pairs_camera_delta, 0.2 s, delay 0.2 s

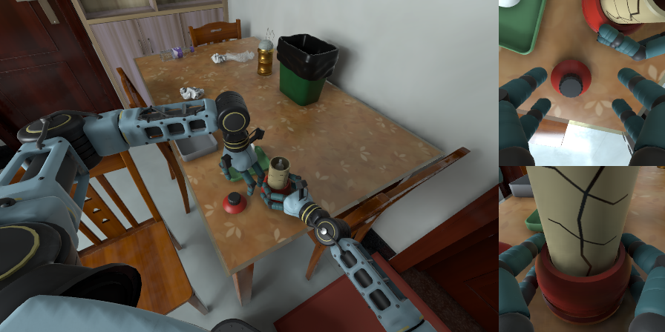R 84 59 676, -53 -45 72, 84 -40 36, 67, tips 19 -40 131, 19 43 132, -19 51 131, -19 -49 131. L -16 38 602, 9 67 74, 73 46 -50, 68, tips 19 43 131, 19 -42 131, -19 -42 131, -19 42 131. Base. Head 26 48. Camera 578, 0 -67 -74

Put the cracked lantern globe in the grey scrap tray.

R: position x=-1 y=+2 z=+1 rotation rx=+0.0 ry=+0.1 rz=-0.3 grip=-15 thumb thumb_x=-3 thumb_y=+29 thumb_z=-6 index index_x=+7 index_y=-49 index_z=-15 middle middle_x=+12 middle_y=-55 middle_z=-14 ring ring_x=+12 ring_y=+55 ring_z=-16 | L: position x=+62 y=-61 z=-26 rotation rx=+6.1 ry=+32.8 rz=+22.9 grip=+2 thumb thumb_x=+0 thumb_y=+0 thumb_z=+0 index index_x=+0 index_y=-1 index_z=+0 middle middle_x=+0 middle_y=-1 middle_z=+0 ring ring_x=+0 ring_y=+1 ring_z=+0 | base forward=+0 left=+0 turn_left=+0.0
